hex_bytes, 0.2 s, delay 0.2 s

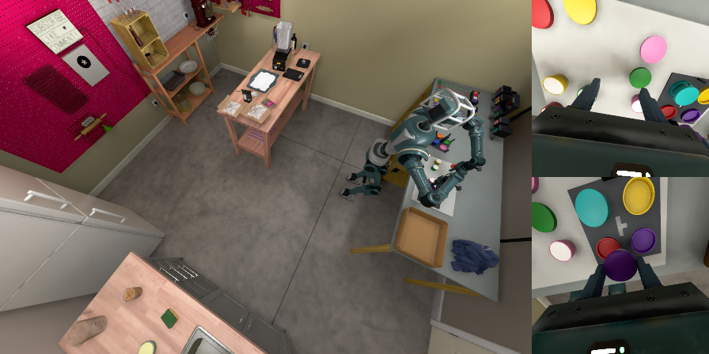R 1266 1374 507, 0 100 0, -48 0 -87, 54. L 1457 1373 626, -2 100 0, -51 0 -86, 69. Base. Camera 1476, -4 91 42, 100 4 0

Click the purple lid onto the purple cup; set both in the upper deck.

81F8AF7F88008008009939398D48DB7F87F27E7604800800800
